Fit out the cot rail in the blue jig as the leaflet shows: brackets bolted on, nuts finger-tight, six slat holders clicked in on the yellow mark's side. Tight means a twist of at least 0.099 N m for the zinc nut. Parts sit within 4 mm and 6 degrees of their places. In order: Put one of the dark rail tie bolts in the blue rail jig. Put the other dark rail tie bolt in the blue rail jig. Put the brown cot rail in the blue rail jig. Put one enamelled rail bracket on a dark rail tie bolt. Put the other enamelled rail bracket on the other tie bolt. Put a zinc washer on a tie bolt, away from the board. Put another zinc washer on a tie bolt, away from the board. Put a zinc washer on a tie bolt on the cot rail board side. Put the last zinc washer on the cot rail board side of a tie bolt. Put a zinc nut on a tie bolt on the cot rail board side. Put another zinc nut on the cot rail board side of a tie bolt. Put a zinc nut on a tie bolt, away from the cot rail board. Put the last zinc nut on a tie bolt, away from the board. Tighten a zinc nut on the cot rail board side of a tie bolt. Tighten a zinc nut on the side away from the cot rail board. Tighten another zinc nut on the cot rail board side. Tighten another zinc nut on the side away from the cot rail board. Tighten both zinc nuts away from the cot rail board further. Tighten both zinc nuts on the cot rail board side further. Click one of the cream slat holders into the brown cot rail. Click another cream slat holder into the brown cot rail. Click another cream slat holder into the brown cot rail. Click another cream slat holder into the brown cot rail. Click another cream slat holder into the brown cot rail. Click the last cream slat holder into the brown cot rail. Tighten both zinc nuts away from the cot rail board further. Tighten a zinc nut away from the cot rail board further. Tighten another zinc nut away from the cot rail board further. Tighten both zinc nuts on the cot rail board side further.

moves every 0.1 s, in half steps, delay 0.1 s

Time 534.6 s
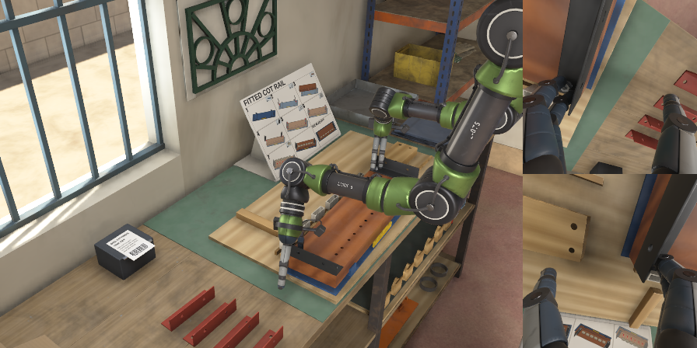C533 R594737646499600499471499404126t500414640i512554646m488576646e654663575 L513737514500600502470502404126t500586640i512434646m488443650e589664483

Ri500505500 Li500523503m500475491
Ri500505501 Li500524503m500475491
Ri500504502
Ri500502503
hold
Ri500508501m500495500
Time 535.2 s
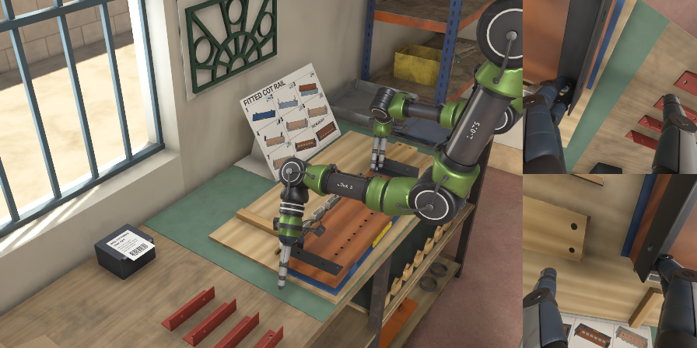C533 R594737646499600499471499404126t500414640i512554647m488576646e654663575 L513737514501600502471502404126t500586640i512435647m488443649e589664483

Ri500506501m500493501
Ri500508501m500493501
Ri500509500m500491501
Ri500513499m500490501
Ri500517496m500488501
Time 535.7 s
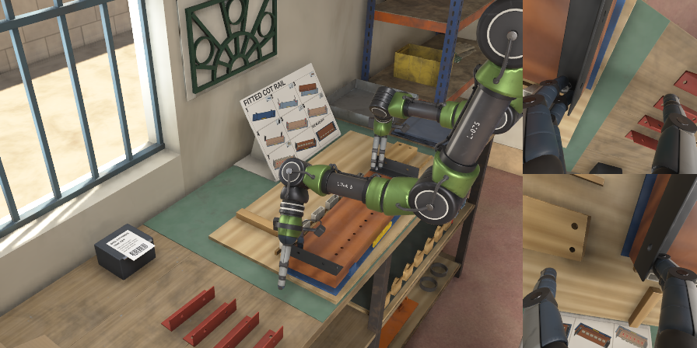C533 R594737646499600499471498404126t500414640i512555649m488569647e654663575 L513737514501600502471502404126t500586640i512435647m488443649e589664483

Ri500522494m500486501
R501508494i500526492m500485501
Rm500488500
Ri500525491m500495499
Ri500524491m500499499
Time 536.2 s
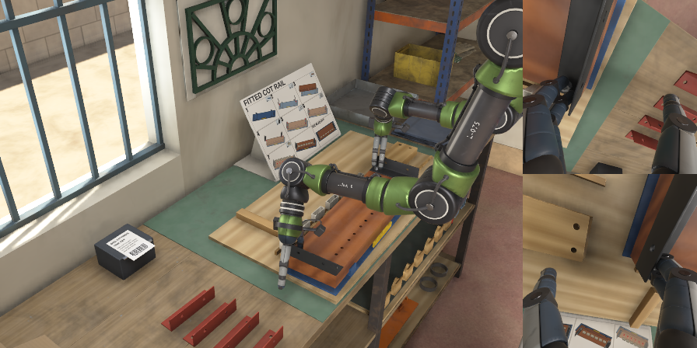C533 R595737646499600499471499404125t500414640i512561648m488552648e654663575 L513737514501600501471502404126t500586640i512436647m488444649e589664483

Ri500524491m500501498
Ri500521493m500503499
Ri500504500m500506499
Ri500495504m500509500
R508502497500514498500i500491505m500508501 L496506504498514502500
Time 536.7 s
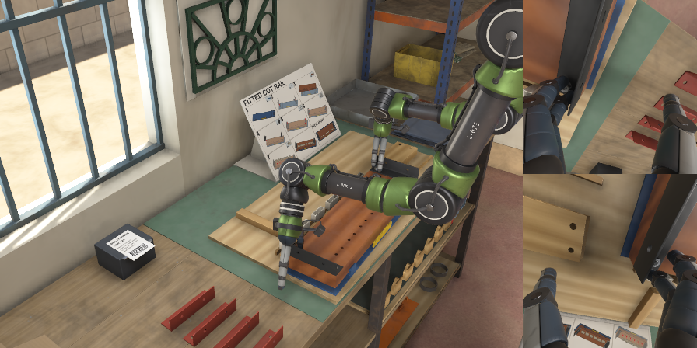C533 R594737645499600499471499404126t500414640i512584641m488551645e654663575 L513737514501600502471502404126t500586640i512435647m488443649e589664483

R521502490500538498500i500492504m500504502 L483506508498536502500
R530502483500560498500m500500503 L472506515498558502500
R535502478502572498500m500495503 L467504522498572502500
R535504474500574498500i500498501m500490503 L469504527498576504500m500485497
R533504472500576498500i500499501m500485501 L472504531498576504500m500482495
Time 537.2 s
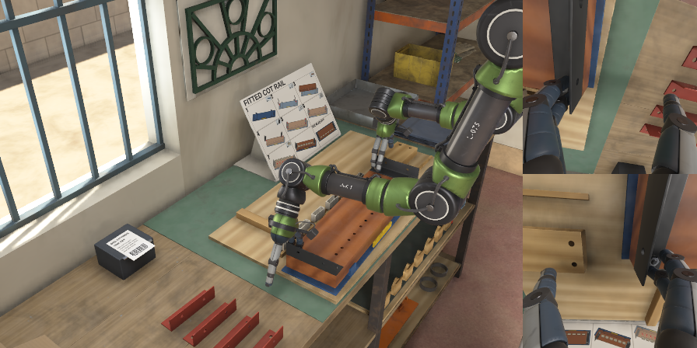C533 R598737643499600499446499416126t500414640i512575646m488558647e654663575 L509737515502600502446502416126t500586640i512440648m488443649e589664483

R532504467500576498500m500484500 L476504536498576504500m500479494
R530504465500576496500m500487499 L480504538498576504500m500475492
R524504468500566496500m500490498 L486502531498566504500i500513501m500475490
R517500476500546496500m500493498 L494500521500546504500
R512496485498526496500m500495498 L499498512500526504500
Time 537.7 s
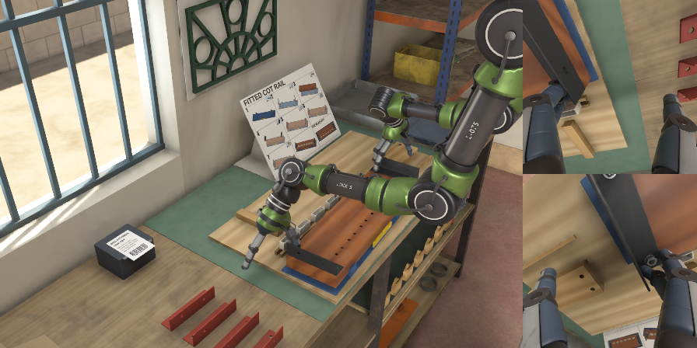C533 R603737637498600500410498456126t500414640i512574647m488551647e654663575 L503737522502600501411502455126t500586640i512445649m488438648e589664483

Rm500497499
Rm500499501
Rm500501502 L506498501500504502500
Rm500501503
Rm500501503
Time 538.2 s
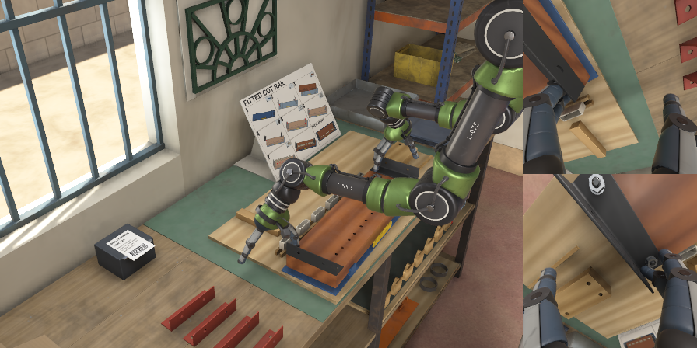C533 R605737635499600499406499466126t500414640i512574647m488552646e654663575 L503737524501600500406501465126t500586640i512444648m488438648e589664482

Rm500501503
Rm500500501
R502496500500498500500m500500499 L506496497500500500500
R502490504500492500500m500500497 L507488495500494500500
R497482512502476500500m500504496 L510480487500480500500
